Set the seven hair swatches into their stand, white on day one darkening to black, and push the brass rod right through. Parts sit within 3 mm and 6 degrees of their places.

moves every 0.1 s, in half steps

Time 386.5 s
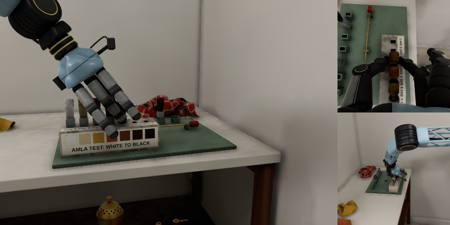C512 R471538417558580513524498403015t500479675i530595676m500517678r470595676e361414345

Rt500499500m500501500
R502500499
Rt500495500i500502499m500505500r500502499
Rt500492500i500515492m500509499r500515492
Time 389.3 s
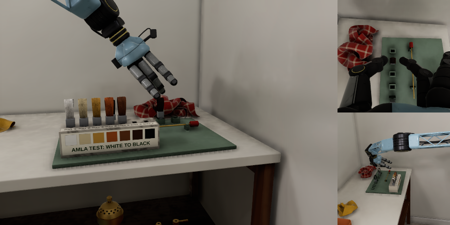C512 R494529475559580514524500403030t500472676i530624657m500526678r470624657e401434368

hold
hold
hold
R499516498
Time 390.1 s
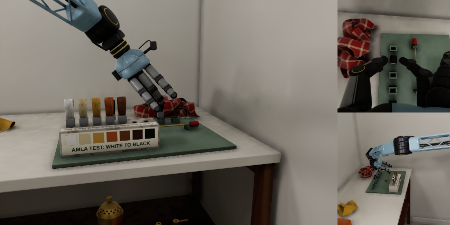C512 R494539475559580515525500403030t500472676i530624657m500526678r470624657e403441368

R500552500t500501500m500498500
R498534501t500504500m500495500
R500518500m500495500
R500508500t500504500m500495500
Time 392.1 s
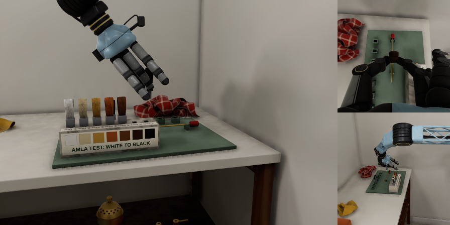C512 R486522445558580516525501403012t500480675i530605672m500515678r470605672e377414356

R474500400
R475500402i500496502r500496502
R478502416
R483506432
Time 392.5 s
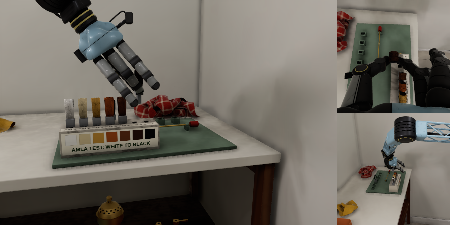C512 R480522426558580516525501403012t500480675i530599675m500515678r470599675e367404349

R488514454i500498501r500497501
R493526474
R497532490
R502526499i500499500r500498501
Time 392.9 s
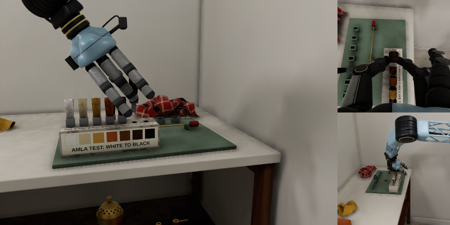C512 R479527419559580515525500403012t500480675i530598675m500515678r470596676e365405347

R501514502
hold
R499502498i500498501
hold
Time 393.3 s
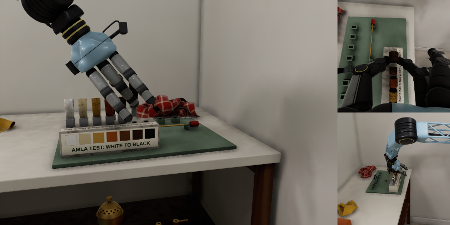C512 R479529419559580515525500403012t500480675i530596676m500515678r470595676e365406347

hold
hold
R502504499
R502508499497500499500
R502512499
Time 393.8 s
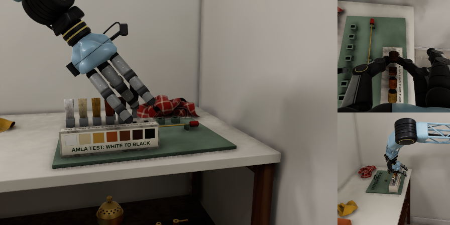C512 R479530419559580514525499403012t500480675i530595677m500515678r470595677e365407348

R500512500
R500510500
R500510500
R500512500
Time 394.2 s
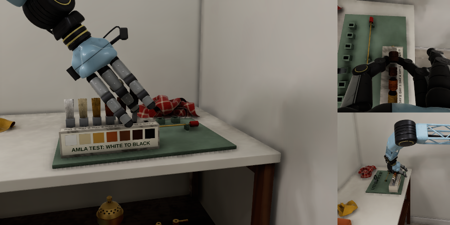C512 R479532419559580514525499403012t500480675i530595677m500515678r470595677e365409348

R499512498
R500512500
R500510500
R500510500
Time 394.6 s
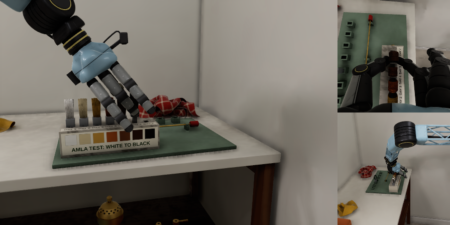C512 R479535419559580514525499403012t500480675i530595677m500515678r470595677e366411348

R500510500
R500512500
R500512500t500509497m500485494e505504504
R500512500t500503499m500495498e505504504
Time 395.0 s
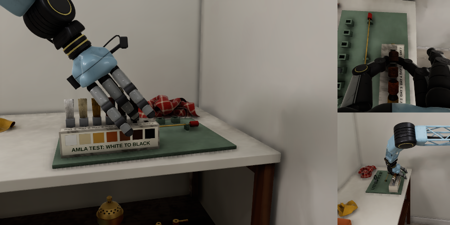C512 R479537419559580514525499403012t500479675i530595677m500515678r470595677e366413349

R502510499t500499500m500501500e505504504
Re501508502
Rt500499500
Rt500499500m500500499
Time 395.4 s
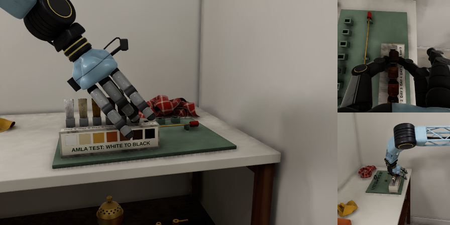C512 R479538419559580514525499403016t500478675i530595677m500517678r470595677e366414349

Rt500497500m500502500
Rt500492500i500510495m500509500r500510495
Rt500492500i500517491m500510500r500517491
Rt500495500i500523486m500507500r500521487
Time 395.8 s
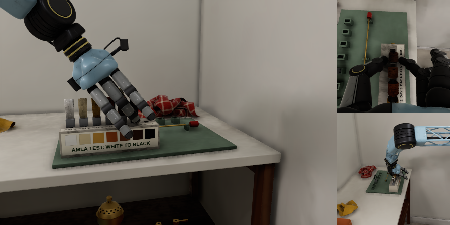C512 R479538419559580514525499403030t500471675i530606671m500525678r470606671e366414349

R500484500t500499500i500519486r500519487
R500464500t500501500i500513489
R498436501i500508493r500509493e493452488
R498416501r500505496e493440483
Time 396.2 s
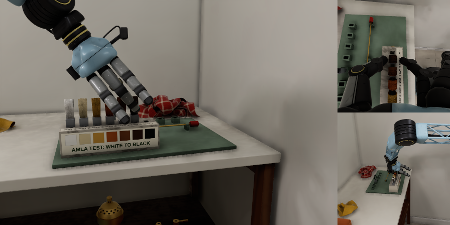C512 R479529419559580514525499403031t500471675i530623658m500526678r470622659e366409348

R493424513i500503498r500503497e490452483
R487452526
R473480554r500502498
R461494577r500504496
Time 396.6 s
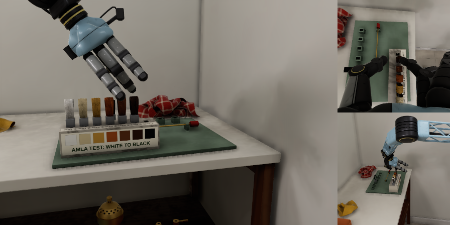C512 R475520426559580514525499403031t500471675i530625657m500526678r470621660e364404346

R451498594
R448500600
R449502602501500502500
R448502600
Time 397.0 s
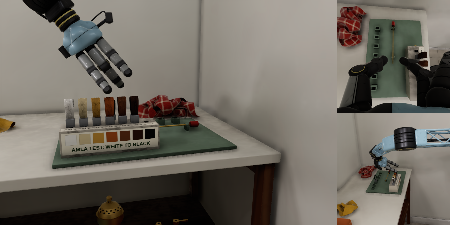C512 R465520446559580513524499403031t500471675i530625657m500526678r470622660e364417348

R453506593
R457516583503498501500e532538525
R469532563
R480546543
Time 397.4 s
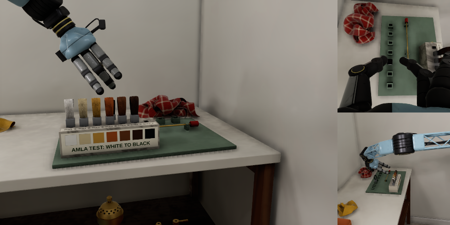C512 R457525462559580514524499403031t500471675i530625657m500526678r470622660e371426353

R491546521
R496532509
R498514501
R500506500
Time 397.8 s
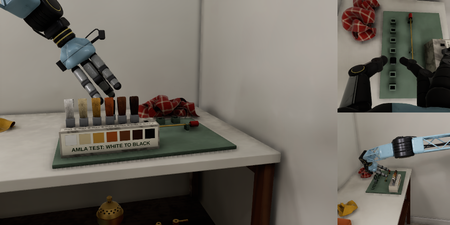C512 R456530464558580515524500403031t500471675i530625657m500526678r470622660e373432354

hold
hold
hold
R499514498
R499532498
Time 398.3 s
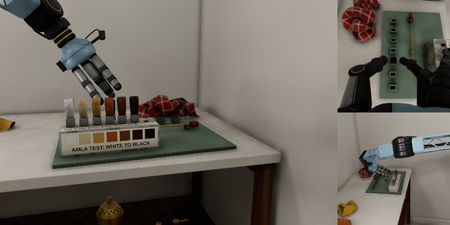C512 R456531464558580515525500403031t500471675i530625657m500526678r470622660e373432354

R502554499
R500562500
R502562499
R500552500t500501500m500498500r500503497
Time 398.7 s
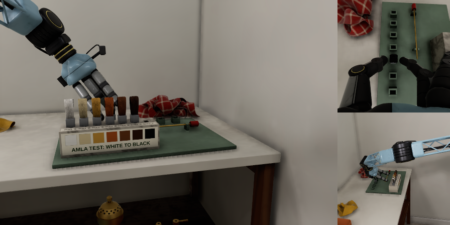C512 R456543464558580515524500403031t500471675i530625657m500526678r470622660e375441355

R502534499t500504500m500495500
R500520500
Rt500504500m500495500
Rt500504500m500495500
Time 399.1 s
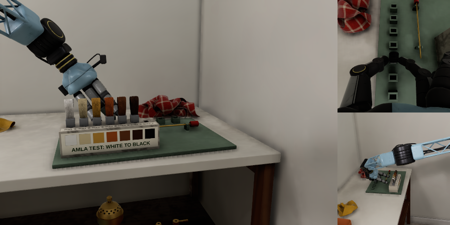C512 R457548464558580515525500403023t500475675i530625657m500521678r470621660e377444355

Rt500504500m500495500
Rt500504500m500495500
Rt500504500m500495500
R500490500t500499500m500499499
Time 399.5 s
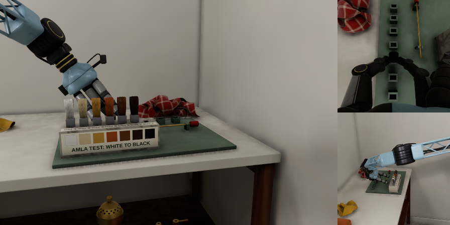C512 R457548464558580515525500403016t500478676i530625657m500517678r470621660e377444355

R500470500t500504499i500499501m500492497r500502498
R500440500t500508496i500495504m500485493r500499501
R499410498t500513495i500491508m500480491r500495504
R503392494m500482492r500493506
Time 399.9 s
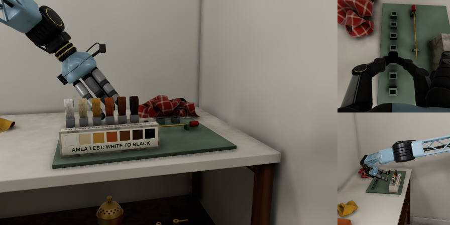C512 R457537464558580515525500403013t500479675i530620661m500515677r470619662e374437354

R513388482t500512496i500492506r500492506
R527404462i500492506r500493505
R543430442i500492506r500495503e476422481
R555460426i500492505r500498501e481432483
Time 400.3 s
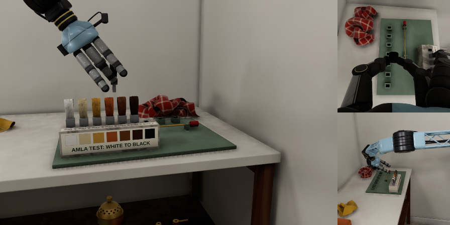C512 R461518457558580515525501403012t500480675i530611668m500515677r470607671e368420351

R559482417i500495503
R561494413
R561500413i500497502
R561500416i500496502
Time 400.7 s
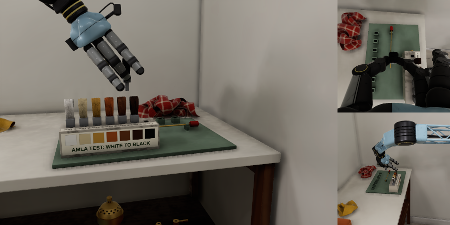C512 R473516439558580515525500403012t500480675i530606671m500515677r470603673e366409349

R560500418
R552508425
R542524440i500497501
R529540458
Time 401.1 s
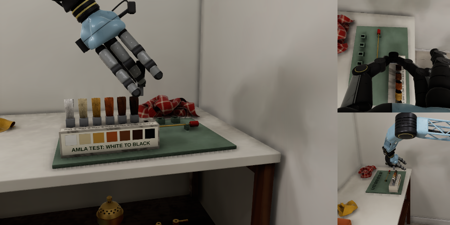C512 R484518424558580515525500403012t500480675i530601674m500515677r470603673e369400349

R517556477i500496502e519514517
R509556491i500496502e513526516
R503542496
R499522498
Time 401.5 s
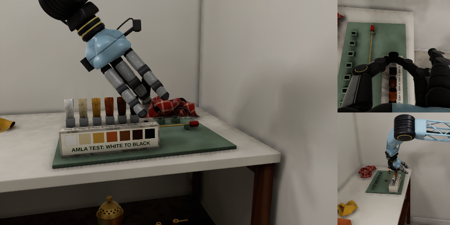C512 R486528421558580515525500403012t500480675i530597676m500515677r470603673e372405352

R498506501
hold
hold
hold
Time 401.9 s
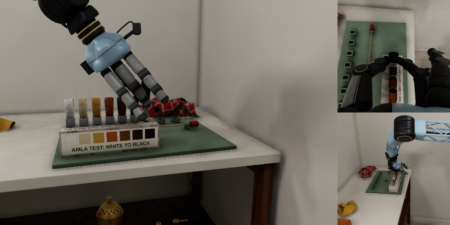C512 R486529421558580515525500403012t500480675i530596676m500515677r470603673e372405352

hold
R500504500
R503508501501498502500
R503510501
R502510499502498499500
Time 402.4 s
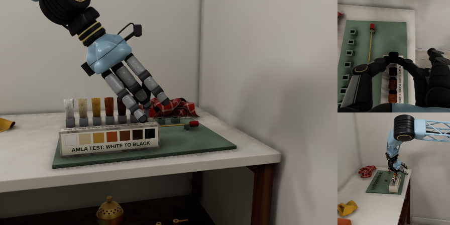C512 R486530421558580516525500403012t500480675i530596676m500515677r470603673e373404353

R499512498
R497512499
R501510502
R502512499
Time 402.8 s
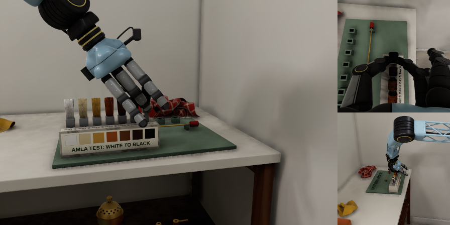C512 R486532421558580516526501403012t500480675i530596676m500515677r470603673e373407353

R500512500
R500510500
R500510500
R500510500
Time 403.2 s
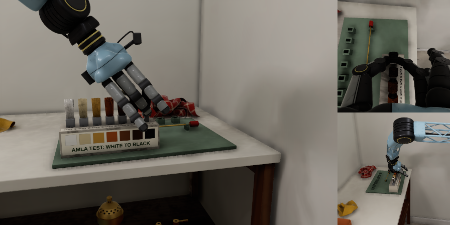C512 R486535421558580516526501403012t500480675i530596676m500515677r470603673e373408353

R500512500
R502510499t500510497i500499500m500486495r500505497
R502510499t500504499m500494498r500502499
R500510500t500499500i500501500m500501500r500501500
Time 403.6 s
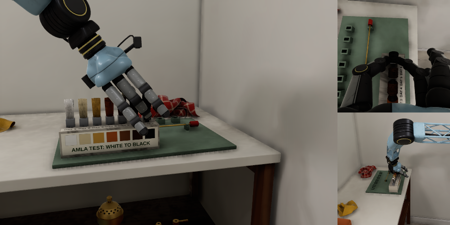C512 R486537421558580516526501403013t500479675i530595676m500516678r470605672e374410354

R500508500i500501500r500498501
Rt500499500
Rt500499500m500500499r500498501
Rt500497500i500503498m500503500r500501499
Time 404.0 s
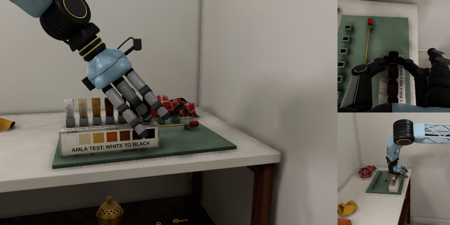C512 R486538421558580516526501403017t500478675i530596676m500517677r470602674e374411354

Rt500493500i500510494m500508500r500508495
Rt500493500i500517490m500509500r500515490
Rt500496500i500519488m500506500r500517488
Rt500499500i500518488r500514489
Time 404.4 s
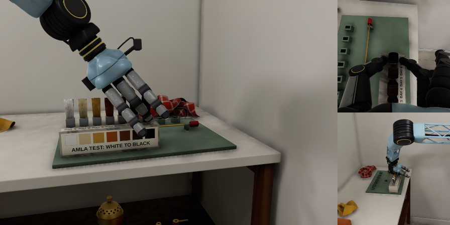C512 R486538421558580516526501403031t500472676i530614666m500525677r470617664e374411354

Ri500512491r500507494
Ri500508494r500505495
R500498500r500504496
R500488500i500502498
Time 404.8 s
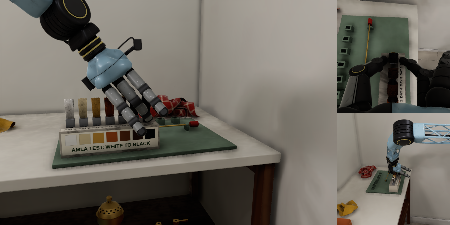C512 R486538421558580516526501403030t500472676i530623659m500526677r470619662e374411354

R500468500r500505496
R500446500i500503497
R502424499r500505496
R505426504498500501500
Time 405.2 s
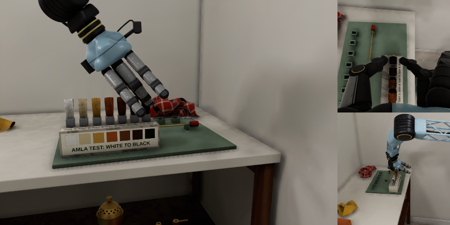C512 R486526421558580516526501403030t500472676i530622659m500526677r470624658e373404352

R513448516499500503500
R529478532498500505500
R548494549498502508500r500502498
R562498562497502511500
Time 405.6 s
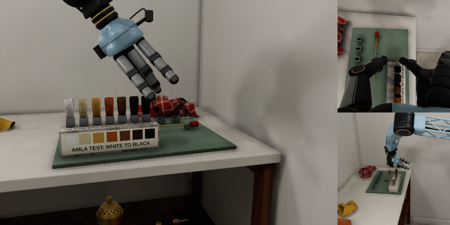C512 R493521428555582515525500403030t500472676i530622659m500526677r470623659e379399355

R566498569497502511500e594500550
R568498572497502511500e598506548
R568498572498502513500e599514546
R567504570498500513500e601518542
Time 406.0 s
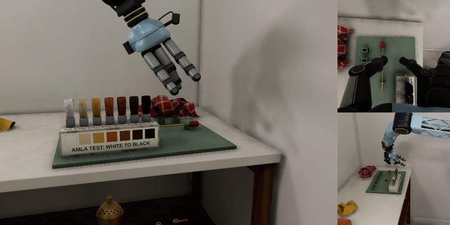C512 R507521443548587512524500403030t500472676i530622659m500526677r470623659e398402365

R567512570498500513500
R564536565498500513500
R557564562499502510500
R545584548500500509500
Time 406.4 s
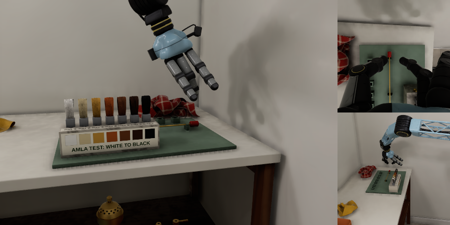C512 R519530456542591509522499403030t500472676i530622659m500526677r470623659e418412372

R530584534501500506500
R520566519
R507546508
R499524503
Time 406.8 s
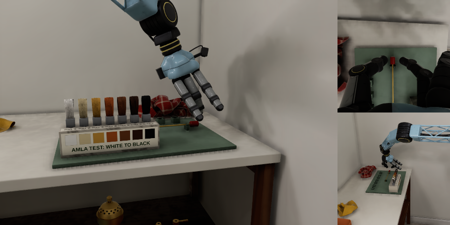C512 R522542459540591509522500403030t500472676i530622659m500526677r470623659e428424375

hold
R499502498
hold
hold
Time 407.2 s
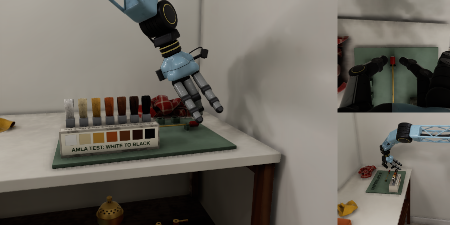C512 R522543459540591509522500403030t500472676i530622659m500526677r470623659e428425375

R501512502i500503498r500502498
R499526503498498501500t500501500m500499500
R501540502t500507498i500499500m500489497r500499500
R501540502t500502500i500501499m500498500r500502498
